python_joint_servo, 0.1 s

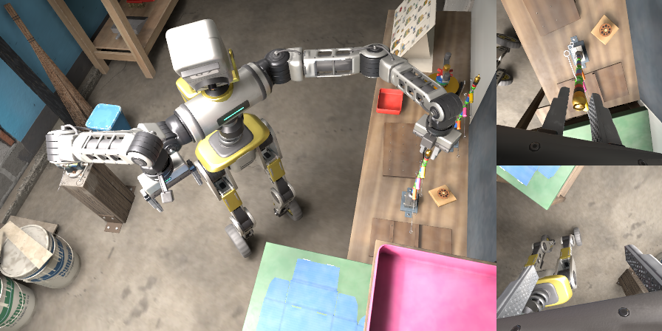R joints -3 131 39 107 -39 103 -141, 298 -271 564, 0 0 -100, 0 -100 0, 110. L joints 93 51 -80 62 -94 101 110, 534 407 352, 0 0 -100, 99 16 0, 26. Torso joints 477. Base. Camera 863 -241 1388, -52 16 -84, 55 82 -19
right.servo_j([-0.051, 2.288, 0.682, 1.874, -0.684, 1.791, -2.453])
right.gripper.move(0.110)
left.servo_j([1.622, 0.888, -1.400, 1.086, -1.646, 1.768, 1.922])
left.gripper.move(0.026)
torso.move(0.477)
base.move(0.000, 0.000, 0.000)

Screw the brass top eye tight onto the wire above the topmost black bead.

left.servo_j([1.614, 0.885, -1.386, 1.084, -1.656, 1.776, 2.366])
